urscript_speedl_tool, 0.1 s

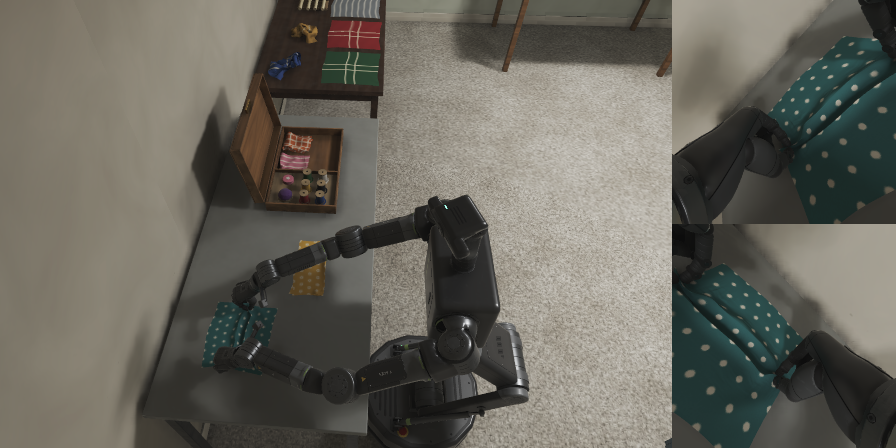R -352 1522 821, 0 100 -1, -100 0 -9, 0, tips 15 34 124, 18 46 124, 7 45 63, -10 43 56, -22 42 51. L -376 1524 611, 0 100 0, 96 0 -28, 0, tips 17 -40 121, 19 -55 122, 7 -44 66, -10 -41 59, -21 -40 54. Base. Camera 2336, -1 78 62, 100 2 0

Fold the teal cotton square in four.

speedl(in_tool([0.001, -0.002, -0.003, 0.00, 0.00, 0.00]), a=5) # right
rq_move(255) # right
set_thumb([0.000, 0.000, 0.000]) # right
set_index([0.000, 0.000, 0.000]) # right
set_middle([0.000, 0.000, 0.000]) # right
set_ring([0.000, 0.000, 0.000]) # right
set_little([0.000, 0.000, 0.000]) # right
speedl(in_tool([0.001, 0.005, 0.004, 0.00, 0.00, 0.00]), a=5) # left
rq_move(255) # left
set_thumb([0.000, 0.000, 0.000]) # left
set_index([-0.002, 0.012, -0.001]) # left
set_middle([0.000, 0.000, -0.018]) # left
set_ring([0.000, 0.000, 0.000]) # left
set_little([0.000, 0.000, 0.000]) # left
set_base([0.000, 0.000, 0.00])
